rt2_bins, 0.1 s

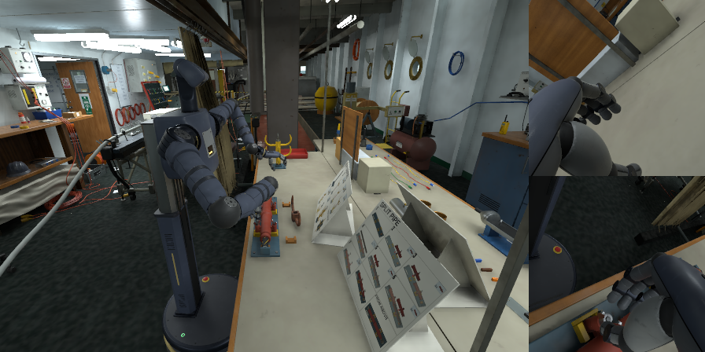R 314 -71 106, 0 0 -100, -62 78 0, 22, tips 15 28 124, 21 65 125, 4 65 125, -12 66 121, -28 68 109. L 409 470 162, 34 24 -91, -89 -22 -39, 63, tips 15 -8 124, 20 -86 125, 4 -86 125, -12 -87 121, -27 -88 110. Base. Camera 469 -1066 708, -10 92 -37, 100 9 -3

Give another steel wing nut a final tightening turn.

0 127 129 122 128 128 128 198 128 128 128 128 128 128 128 128 128 128 128 128 128 128 128 128 128 128 128 128 128 85 128 128 128 128 128 128 128 128 128 128 128 128 128 128 128 128 128 128
